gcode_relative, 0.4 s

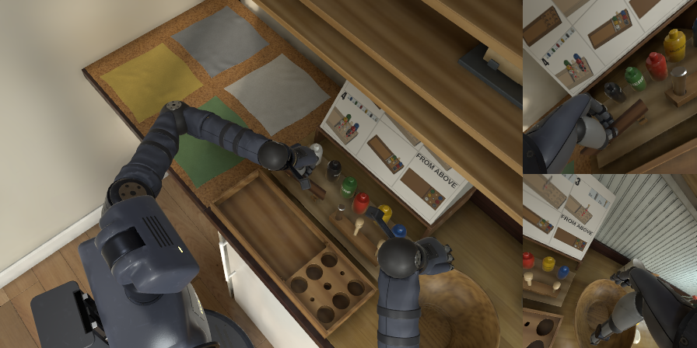R 580 -173 278, 0 0 -100, 100 0 0, 96, tips 15 -12 123, 21 106 124, 4 106 125, -13 107 122, -28 104 102. L 540 224 71, 0 0 -100, -97 -23 0, 0, tips 16 -38 124, 18 -54 125, 4 -53 125, -12 -50 121, -27 -50 109. Base. Camera 113 -374 1332, 22 45 -87, 90 -44 0

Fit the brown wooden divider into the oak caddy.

T2 G91 G1 X-11.7 Y-19.4 Z32.4 A0.0 B-0.1 C-7.3 S0.0
T2 M100 (index) -0.8 -0.5 -0.2
T2 M100 (ring) -0.4 -1.4 1.3
